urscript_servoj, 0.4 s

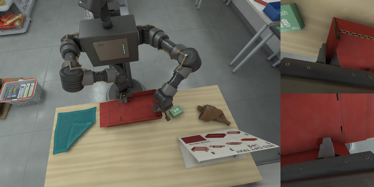R joints 107 -8 -107 110 -69 4 26, 409 32 95, 11 0 -99, 0 -100 0, 0. L joints 108 27 -129 94 -66 27 -27, 503 268 73, -26 1 -97, 0 -100 0, 9. Torso joints 682. Base. Camera 826 97 995, -45 5 -89, 16 99 -2
servoj([1.8670, -0.1339, -1.8740, 1.9166, -1.2016, 0.0613, 0.4625]) # right
rq_move(255) # right
servoj([1.8881, 0.4632, -2.2429, 1.6435, -1.1511, 0.4784, -0.4656]) # left
rq_move(235) # left
set_torso([0.682])
set_base([0.000, 0.000, 0.0000])

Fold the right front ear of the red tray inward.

servoj([1.8699, -0.0341, -1.8941, 1.9454, -1.1962, 0.0547, 0.3883]) # right
rq_move(254) # right
servoj([1.8881, 0.4671, -2.2411, 1.6426, -1.1494, 0.4834, -0.4669]) # left
rq_move(246) # left
